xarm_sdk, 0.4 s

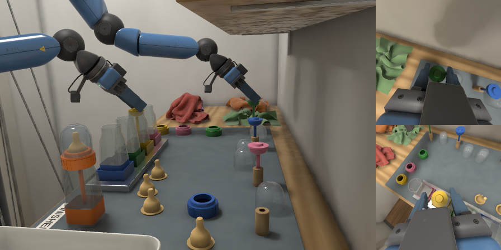R 408 44 163, 55 43 -72, 61 -79 0, 56. L 729 298 135, 69 9 -72, 12 -99 0, 42. Base. Camera 700 -765 306, -18 95 -24, 98 17 -5
right.set_servo_cartesian([408.3, 43.6, 162.7, -179.6, -44.0, 37.7])
right.set_gripper_position(506)
left.set_servo_cartesian([729.0, 298.4, 134.6, -179.8, -44.0, 6.8])
left.set_gripper_position(379)
base.move(0.0, 0.0, 0.0)

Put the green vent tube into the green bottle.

right.set_servo_cartesian([404.7, 36.7, 181.6, -179.6, -44.0, 37.2])
left.set_servo_cartesian([713.6, 282.6, 189.4, -179.9, -43.9, 4.9])
left.set_gripper_position(360)
base.move(0.0, -0.1, 0.0)
